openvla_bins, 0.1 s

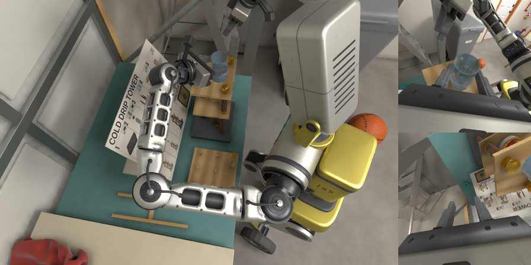R 103 -364 855, -34 28 90, -37 84 -40, 44. L 56 -213 774, 71 -33 62, 64 67 -38, 52. Base. Camera 971, -5 -45 -89

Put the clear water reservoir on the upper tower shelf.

128 128 128 128 128 128 102 128 129 130 128 128 128 97 128 128 128
